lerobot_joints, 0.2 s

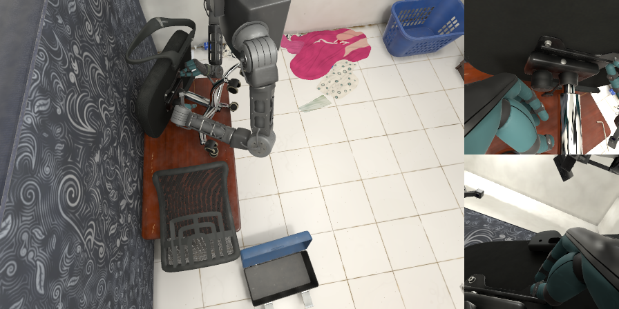R joints -8 28 -69 78 -136 -98 134, 281 -97 685, 99 12 8, -9 4 100, 0, tips 16 36 124, 17 55 125, 7 45 63, -10 43 56. L joints 2 41 -35 115 64 -73 33, 287 94 667, -69 -38 -62, -73 42 55, 22, tips 15 -29 124, 21 -66 126, 4 -66 125, -12 -66 122. Torso joints 243. Base. Camera 322 795 1839, -12 -32 -94, -95 32 1
{"right_j1.pos": -7.6, "right_j2.pos": 27.6, "right_j3.pos": -69.1, "right_j4.pos": 78.2, "right_j5.pos": -135.9, "right_j6.pos": -98.4, "right_j7.pos": 133.9, "right_grip.pos": 0, "right_thumb_x.pos": 16.2, "right_thumb_y.pos": 36.0, "right_thumb_z.pos": 124.3, "right_index_x.pos": 16.6, "right_index_y.pos": 54.7, "right_index_z.pos": 125.4, "right_middle_x.pos": 6.5, "right_middle_y.pos": 44.9, "right_middle_z.pos": 62.9, "right_ring_x.pos": -9.9, "right_ring_y.pos": 42.7, "right_ring_z.pos": 55.8, "left_j1.pos": 2.2, "left_j2.pos": 40.9, "left_j3.pos": -35.4, "left_j4.pos": 115.0, "left_j5.pos": 64.1, "left_j6.pos": -73.3, "left_j7.pos": 32.8, "left_grip.pos": 23, "left_thumb_x.pos": 15.2, "left_thumb_y.pos": -28.5, "left_thumb_z.pos": 124.3, "left_index_x.pos": 21.0, "left_index_y.pos": -65.6, "left_index_z.pos": 125.7, "left_middle_x.pos": 4.1, "left_middle_y.pos": -66.0, "left_middle_z.pos": 125.2, "left_ring_x.pos": -12.4, "left_ring_y.pos": -66.2, "left_ring_z.pos": 121.7, "t1.pos": 243.0, "forward.pos": 0.0, "left.pos": 0.0, "turn_left.pos": 0.0}

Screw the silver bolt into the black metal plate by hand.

{"right_j1.pos": -9.3, "right_j2.pos": 29.7, "right_j3.pos": -69.0, "right_j4.pos": 82.3, "right_j5.pos": -134.9, "right_j6.pos": -94.3, "right_j7.pos": 129.4, "right_grip.pos": 9, "right_thumb_x.pos": 16.2, "right_thumb_y.pos": 28.0, "right_thumb_z.pos": 124.3, "right_index_x.pos": 15.5, "right_index_y.pos": 64.7, "right_index_z.pos": 125.4, "right_middle_x.pos": 6.5, "right_middle_y.pos": 44.8, "right_middle_z.pos": 64.9, "right_ring_x.pos": -9.9, "right_ring_y.pos": 41.7, "right_ring_z.pos": 57.8, "left_j1.pos": 2.1, "left_j2.pos": 40.9, "left_j3.pos": -35.5, "left_j4.pos": 115.1, "left_j5.pos": 64.0, "left_j6.pos": -73.2, "left_j7.pos": 32.9, "left_grip.pos": 23, "left_thumb_x.pos": 15.2, "left_thumb_y.pos": -28.2, "left_thumb_z.pos": 124.4, "left_index_x.pos": 20.9, "left_index_y.pos": -65.6, "left_index_z.pos": 125.8, "left_middle_x.pos": 4.1, "left_middle_y.pos": -65.7, "left_middle_z.pos": 124.4, "left_ring_x.pos": -12.5, "left_ring_y.pos": -65.6, "left_ring_z.pos": 121.7, "t1.pos": 243.1, "forward.pos": 0.0, "left.pos": -0.1, "turn_left.pos": 0.0}
